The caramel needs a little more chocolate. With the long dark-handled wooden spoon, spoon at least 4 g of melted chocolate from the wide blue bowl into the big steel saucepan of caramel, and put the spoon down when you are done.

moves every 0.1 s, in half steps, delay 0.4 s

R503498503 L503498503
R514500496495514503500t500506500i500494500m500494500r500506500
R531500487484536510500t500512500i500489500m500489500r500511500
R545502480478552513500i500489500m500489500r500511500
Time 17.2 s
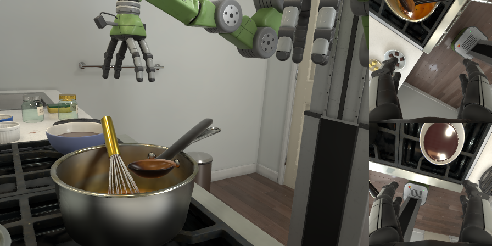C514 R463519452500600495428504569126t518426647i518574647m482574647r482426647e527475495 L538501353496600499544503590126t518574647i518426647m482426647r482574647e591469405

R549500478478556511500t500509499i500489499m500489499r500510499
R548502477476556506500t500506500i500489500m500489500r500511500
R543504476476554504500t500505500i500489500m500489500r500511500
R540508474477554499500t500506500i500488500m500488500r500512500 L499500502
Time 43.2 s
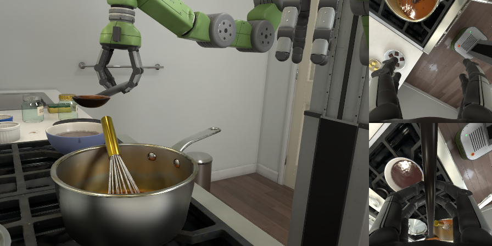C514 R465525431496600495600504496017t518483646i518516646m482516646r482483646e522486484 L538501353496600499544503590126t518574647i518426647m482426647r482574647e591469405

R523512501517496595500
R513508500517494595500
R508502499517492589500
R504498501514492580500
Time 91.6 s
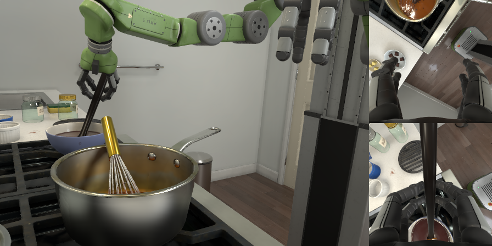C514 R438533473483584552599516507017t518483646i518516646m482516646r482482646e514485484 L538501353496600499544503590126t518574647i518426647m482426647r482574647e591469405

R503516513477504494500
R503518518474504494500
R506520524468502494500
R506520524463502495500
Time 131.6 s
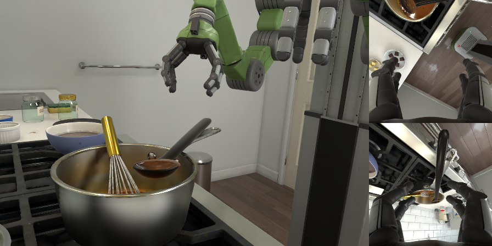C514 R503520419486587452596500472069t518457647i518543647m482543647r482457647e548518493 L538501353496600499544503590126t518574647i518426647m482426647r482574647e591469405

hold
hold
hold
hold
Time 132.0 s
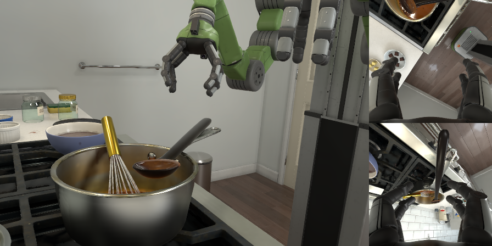C514 R503520419486587452596500472069t518457647i518543647m482543647r482457647e548518493 L538501353496600499544503590126t518574647i518426647m482426647r482574647e591469405

hold
hold
hold
hold
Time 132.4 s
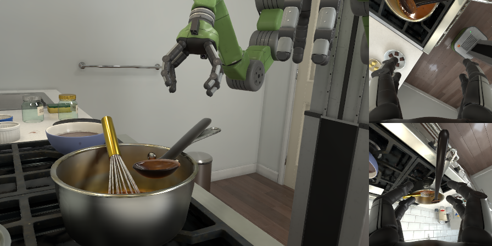C514 R503520419486587452596500472069t518457647i518543647m482543647r482457647e548518493 L538501353496600499544503590126t518574647i518426647m482426647r482574647e591469405

hold
hold
hold
hold
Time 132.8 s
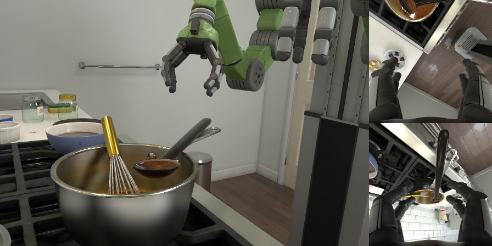C514 R503520419486587452596500472069t518457647i518543647m482543647r482457647e548518493 L538501353496600499544503590126t518574647i518426647m482426647r482574647e591469405

hold
hold
hold
hold
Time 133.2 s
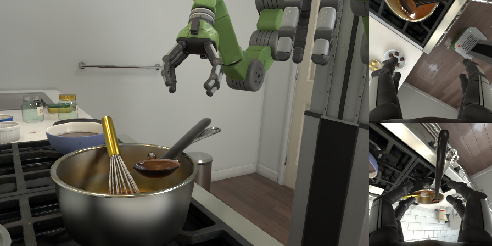C514 R503520419486587452596500472069t518457647i518543647m482543647r482457647e548518493 L538501353496600499544503590126t518574647i518426647m482426647r482574647e591469405

done
